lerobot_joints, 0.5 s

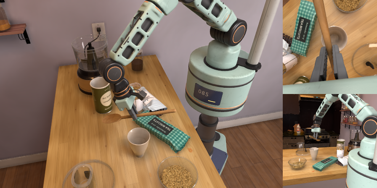R joints 21 47 2 85 16 63 40, 590 -135 1201, -14 33 -93, 93 37 0, 11. Torso joints 427. Camera 1099 248 1841, -64 -45 -63, -56 83 -2
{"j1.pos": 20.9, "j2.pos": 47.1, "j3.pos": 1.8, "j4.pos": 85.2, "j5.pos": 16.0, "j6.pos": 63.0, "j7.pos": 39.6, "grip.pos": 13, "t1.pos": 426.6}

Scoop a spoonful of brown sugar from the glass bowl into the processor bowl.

{"j1.pos": 15.3, "j2.pos": 43.9, "j3.pos": 7.5, "j4.pos": 90.9, "j5.pos": 22.4, "j6.pos": 64.8, "j7.pos": 44.0, "grip.pos": 0, "t1.pos": 426.6}
